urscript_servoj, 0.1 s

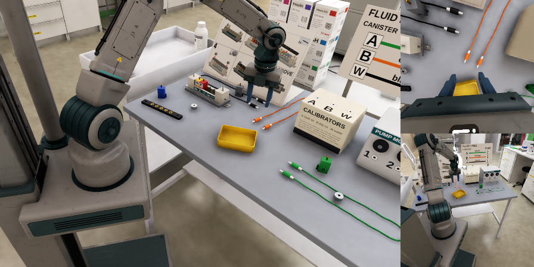R joints -42 36 -35 95 24 57 -53, 570 158 107, 0 0 -100, 78 -62 0, 52. Torso joints 534. Base. Camera 163 -617 637, 20 75 -62, 97 -23 4
servoj([-0.7381, 0.6275, -0.6192, 1.6623, 0.4232, 0.9889, -0.9240])
rq_move(133)
set_torso([0.534])
set_base([0.000, 0.000, 0.0000])

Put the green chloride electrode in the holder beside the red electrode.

servoj([-0.6158, 0.6543, -0.6132, 1.6144, 0.4276, 1.0011, -1.0408])
set_base([0.000, 0.000, -0.0002])
